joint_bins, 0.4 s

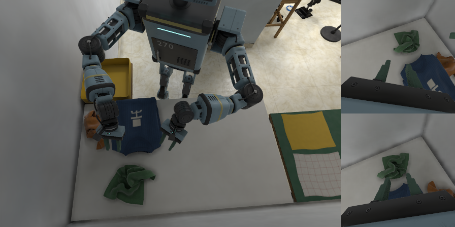R joints 105 16 -97 61 75 -56 39, 701 -91 320, 59 13 -80, 22 -97 0, 42. L joints 93 35 -78 94 -121 71 45, 605 137 320, 58 -17 -80, -28 -96 0, 42. Torso joints 509. Base. Camera 732 197 1114, -34 -11 -94, -33 94 1

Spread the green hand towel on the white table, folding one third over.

128 124 129 122 128 127 131 98 128 129 129 126 127 127 129 97 128 128 128 128
